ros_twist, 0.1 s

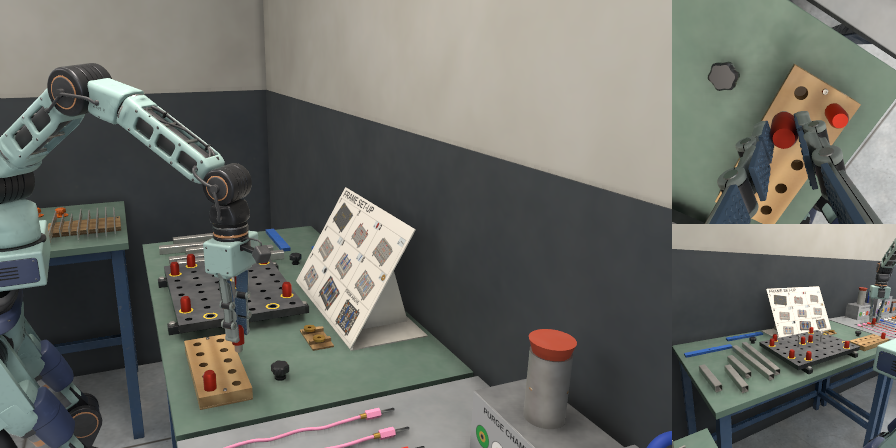R 441 -457 932, 1 0 -100, -74 -68 0, 23. Base. Camera 215 -1489 1454, 37 88 -29, 92 -39 -1

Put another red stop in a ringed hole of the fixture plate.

twist: {linear: {x: 0.104, y: 0.184, z: 0.035}, angular: {x: 0.00, y: 0.00, z: 0.00}}
gripper: {position: 0.000}
cmd_vel: {linear: {x: 0.000, y: 0.000}, angular: {z: 0.00}}
